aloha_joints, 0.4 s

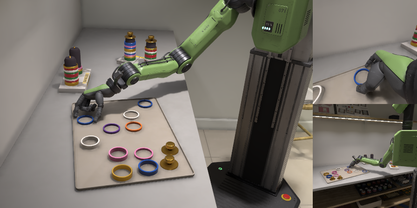R joints 22 29 74 -51 90, 654 -450 818, 65 17 -74, 26 -97 0, 44, tips 15 7 125, 15 87 126, 6 44 74, -10 40 67. Torso joints 657. Base. Camera 1401 349 1450, -74 -49 -47, -57 82 5
[0.387, 0.507, 1.300, -0.885, 1.577, 0.46, 0.015, 0.007, 0.125, 0.015, 0.087, 0.126, 0.006, 0.044, 0.074, -0.010, 0.040, 0.067, 0.657, 0.000, 0.000, 0.000]

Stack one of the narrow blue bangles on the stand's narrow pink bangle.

[0.390, 0.507, 1.295, -0.883, 1.576, 0.37, 0.015, 0.011, 0.125, 0.015, 0.080, 0.126, 0.006, 0.044, 0.075, -0.010, 0.040, 0.066, 0.657, 0.000, 0.000, 0.000]
